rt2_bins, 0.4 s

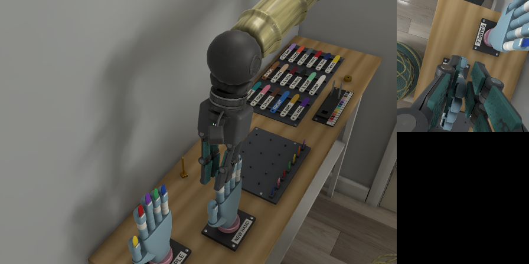R 468 419 214, -5 23 -97, 97 23 0, 17. Camera 106 793 791, 55 -50 -67, -70 -72 -3

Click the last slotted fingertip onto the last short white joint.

0 128 127 125 128 128 128 254
